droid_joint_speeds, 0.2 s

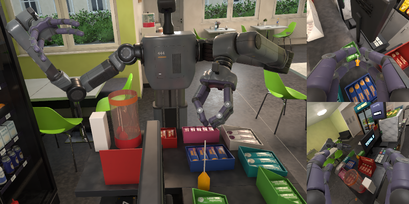R joints 22 55 43 101 -71 97 -94, 482 -426 484, 66 70 -28, 59 -71 -39, 151, tips 22 -87 176, 22 87 176, -22 87 176, -22 -87 176. L joints 83 50 -64 97 -105 68 -72, 740 87 258, 62 -33 -71, -47 -88 0, 7, tips 22 13 176, 22 -13 176, -22 -14 176, -22 13 176. Torso joints 819. Camera 1368 -52 606, -91 -4 -41, -2 100 -6

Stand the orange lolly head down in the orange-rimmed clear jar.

[0.00, 0.00, 0.00, 0.00, 0.00, 0.00, 0.00, 0.00, 0.000, 0.000, 0.000, 0.000, 0.000, 0.000, 0.000, 0.000, 0.000, 0.000, 0.000, 0.000, -0.01, -0.01, 0.00, -0.01, 0.01, -0.01, -0.02, 0.95, 0.000, 0.000, 0.000, 0.000, 0.000, 0.000, 0.000, 0.000, 0.000, 0.000, 0.000, 0.000, 0.000]
